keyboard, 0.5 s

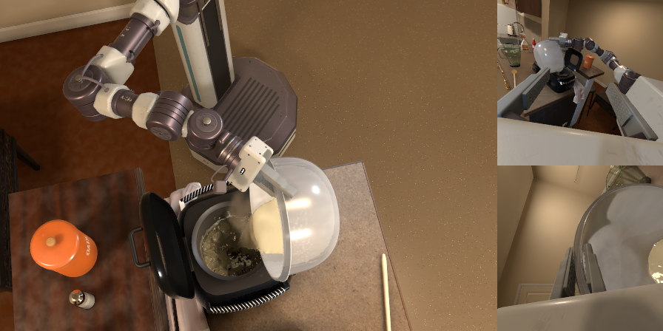R 40 1043 307, 78 17 -60, -42 86 -30, 15. L 177 981 913, -57 7 -82, -82 -1 57, 104. Camera 2407, -4 94 34, 100 5 0

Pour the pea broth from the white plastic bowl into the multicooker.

R> a43 r9 s14 i2 e5 l10 x15
